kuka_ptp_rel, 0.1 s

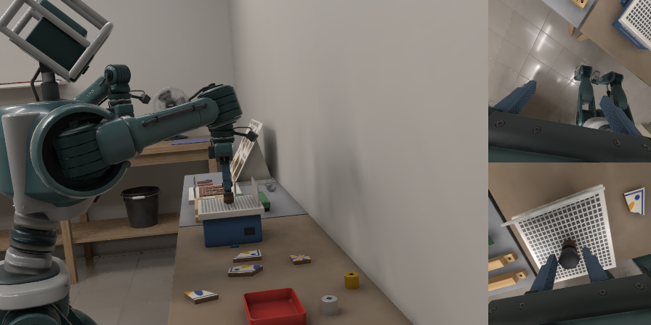R joints 101 -3 -99 68 -76 85 -84, 476 83 159, 0 0 -100, -44 -90 0, 44. L joints 113 82 -73 135 -58 114 -120, 252 309 285, 0 0 -100, 0 -100 0, 110. Torso joints 375. Base. Camera -93 -1206 422, 43 89 -14, 89 -45 -8

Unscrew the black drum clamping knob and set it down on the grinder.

R: PTP_REL {A1 0.48, A2 -0.09, A3 -0.61, A4 0.04, A5 0.66, A6 -0.38, A7 12.72}
